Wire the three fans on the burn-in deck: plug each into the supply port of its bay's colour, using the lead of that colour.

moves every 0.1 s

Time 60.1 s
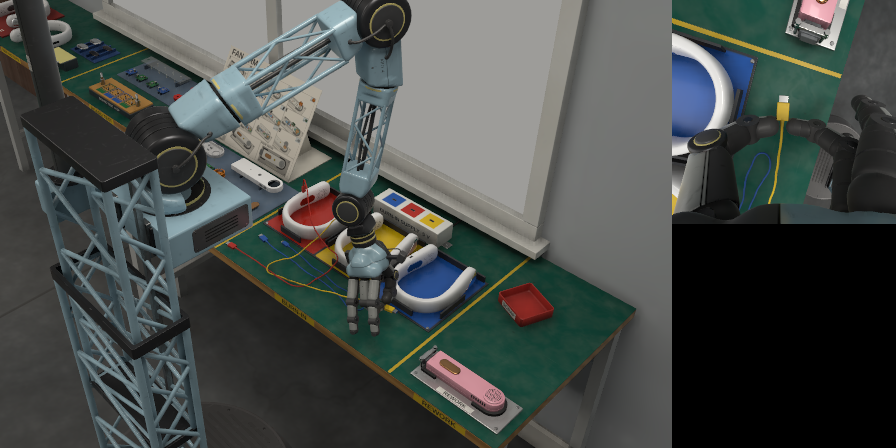C539 R540857613528592473448491415008t500482659i530596676m500513660r470596676e529680639

R505478516497493505500e475476523
R506484516497493506500e471483534
R506484517497493506500e466487542
R506486517497493505500
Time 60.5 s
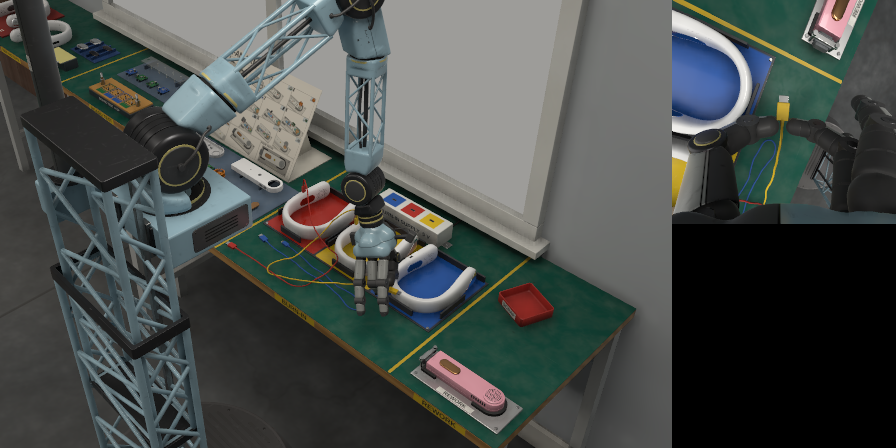C539 R543849620523593472459484410008t500482659i530596676m500513660r470596676e517671651

R505492515498494505500
R505495513498495505500
R505495513498494505500
R504494515498494504500
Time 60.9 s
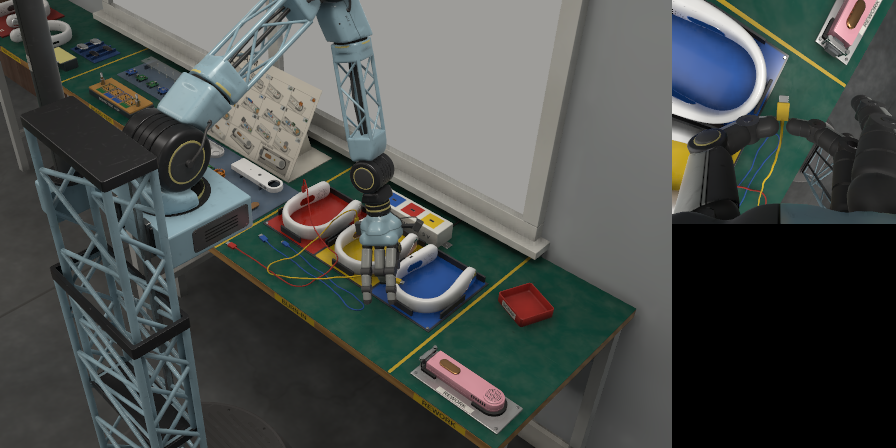C539 R545847627518594472468479408008t500482659i530596676m500513660r470596676e502673670

R505494514498494504500e466514538
R507494519498492506500e468516534
R512492530497486510500e463520537
R514490540496482514500e462525537
